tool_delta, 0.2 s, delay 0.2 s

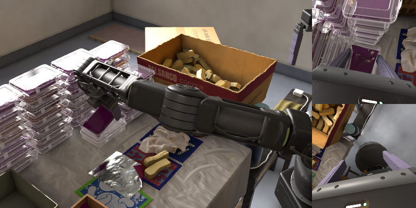R 464 482 929, 0 100 0, 99 0 14, 110. L -153 720 990, 10 86 50, 79 23 -57, 77. Camera 816, 1 57 82, 100 -1 0

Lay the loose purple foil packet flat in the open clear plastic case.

R500500500500500500500 L499499502500500499515
